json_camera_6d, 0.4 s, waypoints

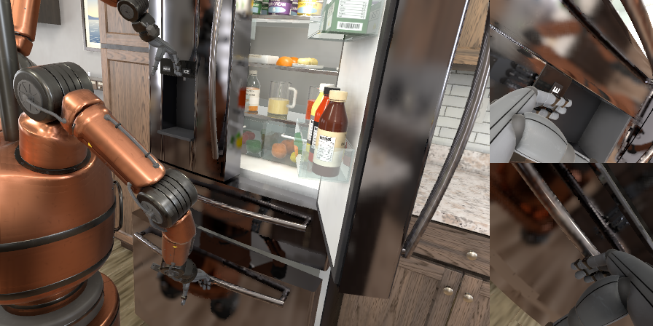R -165 418 1063, -8 94 32, 51 -24 83, 81, tips 13 -11 103, 18 89 104, 3 85 106, -11 90 102. L -258 -300 1094, -8 94 32, -71 17 -68, 81, tips 13 10 103, 18 -89 104, 3 -89 105, -11 -90 102. Camera 1270, 8 -94 -32
{"right": {"position": [-0.165, 0.418, 1.063], "rotation": [-0.854, -0.228, 0.467, 0.514, -0.236, 0.825], "gripper": 0.081, "thumb": [0.013, -0.011, 0.103], "index": [0.018, 0.089, 0.104], "middle": [0.003, 0.085, 0.106], "ring": [-0.011, 0.090, 0.102]}, "left": {"position": [-0.258, -0.300, 1.094], "rotation": [0.696, 0.284, -0.659, -0.713, 0.170, -0.680], "gripper": 0.081, "thumb": [0.013, 0.010, 0.103], "index": [0.018, -0.089, 0.104], "middle": [0.003, -0.089, 0.105], "ring": [-0.011, -0.090, 0.102]}}

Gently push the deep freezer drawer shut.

{"right": {"position": [-0.143, 0.408, 1.099], "rotation": [-0.855, -0.227, 0.467, 0.514, -0.235, 0.825], "gripper": 0.081, "thumb": [0.013, -0.010, 0.103], "index": [0.018, 0.089, 0.104], "middle": [0.003, 0.092, 0.105], "ring": [-0.011, 0.090, 0.102]}, "left": {"position": [-0.258, -0.300, 1.095], "rotation": [0.696, 0.284, -0.660, -0.714, 0.170, -0.680], "gripper": 0.081, "thumb": [0.013, 0.010, 0.103], "index": [0.018, -0.089, 0.104], "middle": [0.003, -0.089, 0.105], "ring": [-0.011, -0.090, 0.102]}}
